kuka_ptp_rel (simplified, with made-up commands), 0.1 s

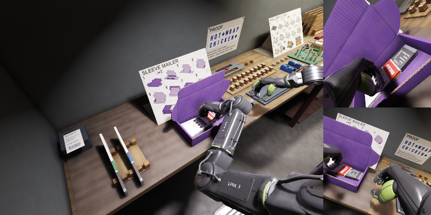R joints 27 78 -49 129 32 -40 76, 430 -251 942, 16 34 -93, 99 -5 16, 22, tips 15 28 124, 21 65 125, 4 65 126, -13 66 121, -27 68 109. L joints 36 4 -58 94 -8 -88 47, 500 -21 869, 15 17 -97, -98 13 -13, 30, tips 15 -24 125, 21 -70 125, 4 -69 126, -12 -70 122, -28 -72 109. Torso joints 468. Base. Camera 116 441 1495, 64 -34 -69, -52 -85 -7

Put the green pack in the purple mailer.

R: PTP_REL {A1 0.04, A2 0.04, A3 0.02, A4 0.03, A5 0.07, A6 -0.02, A7 -0.02}
R: GRIP(22.2)
L: PTP_REL {A1 1.68, A2 -0.25, A3 0.96, A4 1.32, A5 1.82, A6 -2.32, A7 -1.34}
L: GRIP(30.0)
